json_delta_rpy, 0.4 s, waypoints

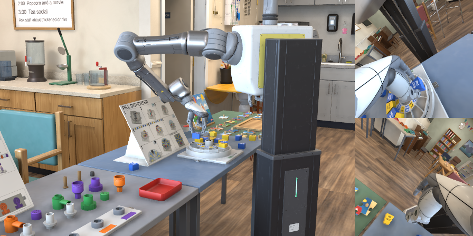R 486 -238 203, 0 0 -100, -72 -69 0, 35, tips 13 15 134, 16 86 135, 7 47 80, -11 43 71. L 299 210 127, 0 2 -100, 74 67 1, 14, tips 15 -28 134, 16 -70 135, 7 -47 72, -11 -45 64. Base. Camera -1527 1078 600, 90 -38 -20, -39 -92 0

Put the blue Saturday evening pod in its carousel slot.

{"right": {"position": {"x": -0.1, "y": -0.3, "z": -0.1}, "thumb": {"thumb_x": 0.3, "thumb_y": -0.3, "thumb_z": 0.0}, "index": {"index_x": 0.0, "index_y": -0.7, "index_z": -0.1}, "middle": {"middle_x": 0.0, "middle_y": 0.0, "middle_z": 0.1}, "ring": {"ring_x": 0.0, "ring_y": 0.3, "ring_z": -0.7}}, "left": {"position": {"x": -18.3, "y": -33.5, "z": -28.0}, "rotation": {"roll": -1.0, "pitch": -0.2, "yaw": 8.2}, "grip": 0.00, "thumb": {"thumb_x": 1.0, "thumb_y": -11.6, "thumb_z": -2.1}, "index": {"index_x": 2.0, "index_y": 11.6, "index_z": -3.0}, "middle": {"middle_x": 0.0, "middle_y": -1.0, "middle_z": -2.6}, "ring": {"ring_x": 0.0, "ring_y": -1.1, "ring_z": -2.2}}, "base": {"forward": 0.2, "left": 0.2, "turn_left": -0.1}}
